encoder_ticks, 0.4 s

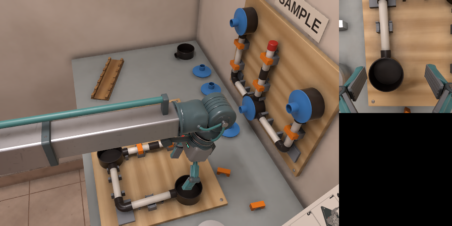R joints 1 88 247 247 -2 -111 -1, 915 -27 949, -39 -3 -92, 0 100 -3, 96. Torso joints 696. Base. Camera 751 -455 1662, 20 66 -72, 96 -28 1
2061,3053,247,247,2020,785,2032,96,696,0,0,2048

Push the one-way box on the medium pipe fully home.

2076,3041,264,264,2008,760,2015,96,696,0,0,2048
